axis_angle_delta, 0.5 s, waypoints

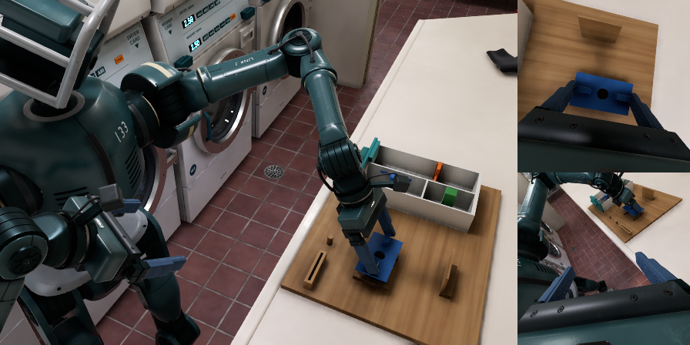R 345 -63 1306, 5 81 -59, 97 -18 -16, 110. L 560 291 1112, 50 9 -86, 18 -98 0, 95. Base. Camera 750 -328 1823, -47 59 -65, 78 63 1

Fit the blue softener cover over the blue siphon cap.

right position: 0.0 0.1 0.0
left position: -2.6 7.4 3.4; rotation: 0.00 0.00 -1.00 32.4; gripper: 8.5
base: 0.0 0.0 0.0
